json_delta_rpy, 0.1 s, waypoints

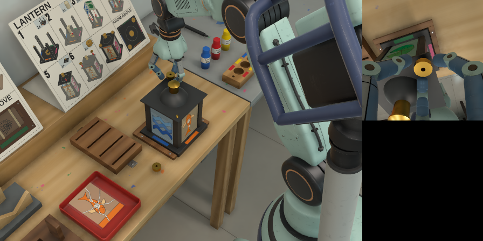R 419 -293 171, 0 0 -100, -91 -41 0, 35, tips 0 -26 146, 22 12 147, -22 12 147. Base. Camera 59 656 1099, 22 -63 -74, -94 -33 0

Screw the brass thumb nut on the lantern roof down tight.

{"arm": {"position": {"x": 0.2, "y": -0.9, "z": 1.3}, "rotation": {"roll": 0.0, "pitch": 0.1, "yaw": 51.7}, "grip": 0.26, "thumb": {"thumb_x": 0.0, "thumb_y": -0.3, "thumb_z": 0.0}, "index": {"index_x": -0.5, "index_y": -0.2, "index_z": 0.0}, "middle": {"middle_x": -0.6, "middle_y": 0.4, "middle_z": 0.0}}, "base": {"forward": -0.3, "left": 0.2, "turn_left": 0.0}}
